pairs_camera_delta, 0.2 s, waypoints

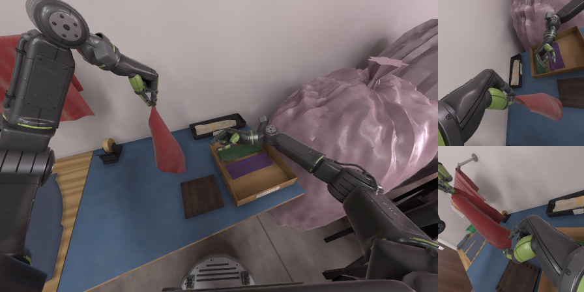R -10 -1 599, -80 57 -20, -57 -59 57, 12, tips 15 27 124, 15 66 126, 6 44 74, -10 40 66, -21 39 59. L -207 -134 448, -7 65 76, -66 54 -52, 0, tips 10 -43 124, 16 -52 126, 6 -45 63, -10 -43 56, -22 -41 51. Base. Head -3 46. Camera 1424, 0 -69 -72

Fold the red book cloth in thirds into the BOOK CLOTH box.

R: grip=+1 thumb thumb_x=+0 thumb_y=-1 thumb_z=+0 index index_x=+0 index_y=+0 index_z=+0 middle middle_x=+0 middle_y=+0 middle_z=+0 ring ring_x=+0 ring_y=+0 ring_z=+0 little little_x=+0 little_y=+0 little_z=+0 | L: position x=+0 y=+0 z=-1 rotation rx=+0.0 ry=+0.2 rz=+0.2 thumb thumb_x=+7 thumb_y=-18 thumb_z=-7 index index_x=+3 index_y=+19 index_z=-8 middle middle_x=+0 middle_y=+0 middle_z=+0 ring ring_x=+0 ring_y=+0 ring_z=+0 little little_x=+0 little_y=+0 little_z=+0 | base forward=+0 left=+0 turn_left=+0.0 | head pan=-0.1 tilt=+0.0
